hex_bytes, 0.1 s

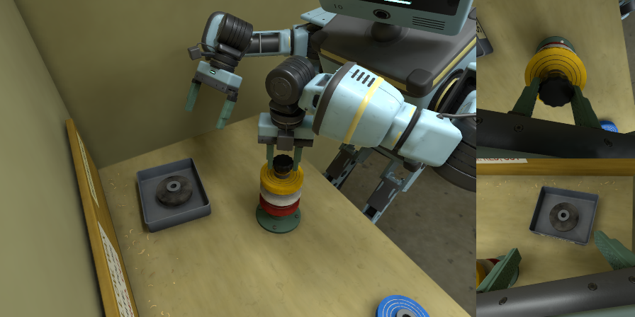R -99 446 646, -39 82 -42, -72 1 69, 110. L 86 483 500, 0 100 0, 99 0 -15, 45. Camera 675, -2 68 73, 100 3 0

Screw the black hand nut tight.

8008008008008008000007FB8028018007FBA74B0E
